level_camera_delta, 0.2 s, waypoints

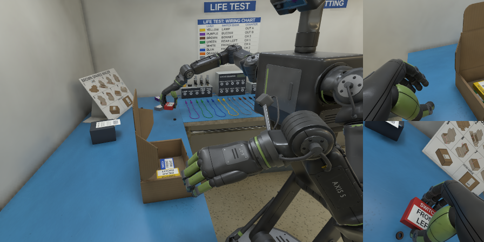R -89 376 1168, -3 100 0, -99 -3 13, 46, tips 15 13 124, 21 74 125, 4 74 125, -13 74 122, -28 72 109. L 31 287 379, -35 84 42, 93 26 25, 30, tips 15 -24 124, 21 -70 126, 4 -69 125, -13 -69 121, -27 -72 109. Base. Camera 1365, -2 38 93, 100 4 0

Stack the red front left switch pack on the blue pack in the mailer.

R507493433500495504485t500508500i500497499m500499499r500498500l500500500 L500500500500500500501t500500500i500501500m500501500r500500500l500500500 B500500500
